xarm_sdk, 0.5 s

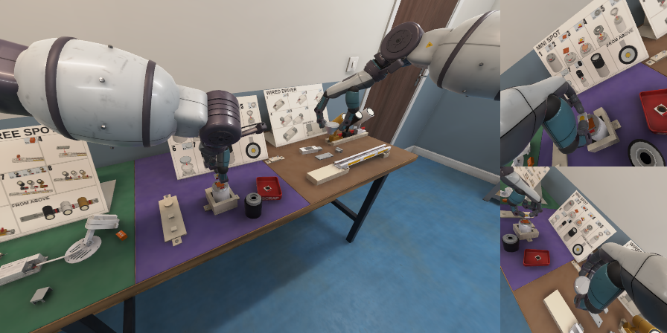R 800 -403 1035, 0 0 -100, 72 70 -1, 41, tips 22 27 153, 33 89 154, 9 89 154. L 729 1 917, 0 0 -100, -94 -35 0, 8, tips 24 -37 134, 26 -76 135, 9 -55 82. Base. Camera 262 -16 1260, 82 -15 -56, -18 -98 0
right.set_servo_cartesian([800.5, -403.1, 1035.0, -179.6, 0.0, 134.3])
right.set_gripper_position(294)
right.move_thumb(21.9, 26.9, 153.1)
right.move_index(33.4, 88.5, 154.4)
right.move_middle(9.1, 88.5, 154.2)
left.set_servo_cartesian([729.0, 0.7, 916.6, -179.9, 0.0, -69.4])
left.set_gripper_position(55)
left.move_thumb(23.9, -37.0, 133.6)
left.move_index(26.4, -75.6, 135.4)
left.move_middle(8.6, -54.6, 81.6)
base.move(0.0, 0.0, 0.0)

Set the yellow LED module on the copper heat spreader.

right.set_servo_cartesian([800.3, -403.2, 1035.3, -179.6, 0.0, 134.3])
right.set_gripper_position(191)
right.move_thumb(21.9, 36.9, 151.1)
right.move_index(32.6, 83.1, 153.5)
right.move_middle(9.1, 83.2, 152.6)
left.set_servo_cartesian([727.6, -1.1, 905.0, -179.8, 0.0, -68.4])
left.set_gripper_position(0)
left.move_thumb(24.6, -40.1, 132.0)
left.move_index(26.6, -72.0, 134.1)
left.move_middle(8.6, -54.1, 81.9)
base.move(0.1, -0.1, 0.0)
